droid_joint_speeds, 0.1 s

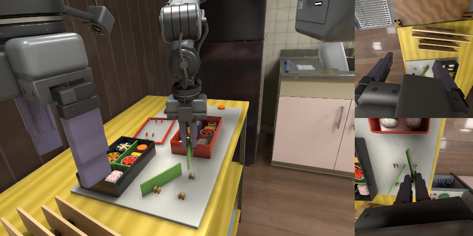R joints 90 -7 -110 93 -70 -1 96, 354 92 977, 0 0 -100, -100 -8 0, 13. L joints 142 64 -144 112 -78 17 -166, 420 420 1151, 0 0 -100, 90 -43 0, 94. Torso joints 685. Base. Camera 244 593 1279, 24 -88 -41, -97 -23 -8

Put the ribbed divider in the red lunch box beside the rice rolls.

[0.23, 0.51, -0.27, 0.58, 0.30, -0.04, -1.79, 0.90, -0.01, 0.00, 0.00, 0.00, 0.01, 0.00, 0.01, 0.00, 0.000, 0.000, 0.000, 0.00]
